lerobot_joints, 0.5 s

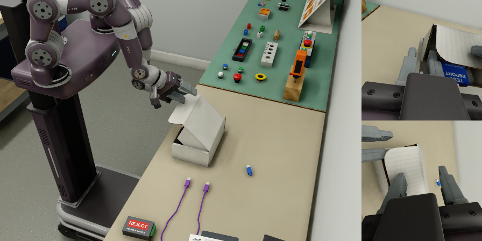R joints -25 15 59 93 -6 -38 -68, 479 25 204, 67 39 -63, 69 -1 73, 58. L joints -27 41 80 69 28 -87 6, 468 98 130, 98 3 -19, 3 -100 3, 22. Torso joints 862. Base. Camera 855 -1011 1059, -27 70 -66, 93 36 0
{"right_j1.pos": -25.3, "right_j2.pos": 14.7, "right_j3.pos": 58.9, "right_j4.pos": 93.4, "right_j5.pos": -6.2, "right_j6.pos": -38.1, "right_j7.pos": -67.7, "right_grip.pos": 61, "left_j1.pos": -27.2, "left_j2.pos": 40.6, "left_j3.pos": 79.8, "left_j4.pos": 69.1, "left_j5.pos": 28.2, "left_j6.pos": -87.4, "left_j7.pos": 6.1, "left_grip.pos": 23, "t1.pos": 862.3, "forward.pos": 0.0, "left.pos": 0.0, "turn_left.pos": 0.0}

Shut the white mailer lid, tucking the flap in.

{"right_j1.pos": -25.2, "right_j2.pos": 14.8, "right_j3.pos": 58.9, "right_j4.pos": 93.3, "right_j5.pos": -6.1, "right_j6.pos": -38.1, "right_j7.pos": -67.9, "right_grip.pos": 61, "left_j1.pos": -9.4, "left_j2.pos": 29.0, "left_j3.pos": 78.3, "left_j4.pos": 82.6, "left_j5.pos": 3.2, "left_j6.pos": -78.0, "left_j7.pos": -8.2, "left_grip.pos": 66, "t1.pos": 862.2, "forward.pos": 0.2, "left.pos": -0.1, "turn_left.pos": 0.0}
